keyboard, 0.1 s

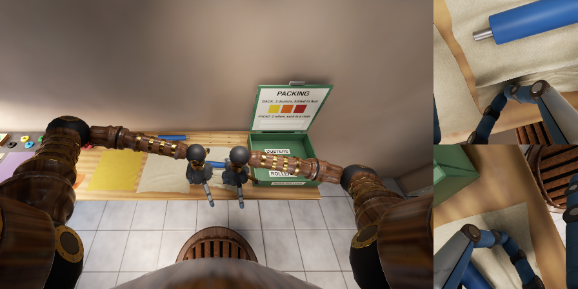R 90 859 330, 0 100 0, -97 0 -26, 0, tips 0 -9 174, 130 0 170, 0 5 172, -136 0 166. L -83 858 339, 1 100 0, 91 0 42, 0, tips 0 10 175, 143 0 160, 0 -10 175, -144 0 159. Base. Head 0 56. Camera 873, 0 83 56, 100 0 0

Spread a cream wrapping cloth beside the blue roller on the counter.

R> z2 thumb 0 4 -3 index -2 0 2 middle 0 -7 -4 ring 5 0 3 L> x1 thumb 0 -4 -3 index -4 0 3 middle 0 5 -4 ring 2 0 2
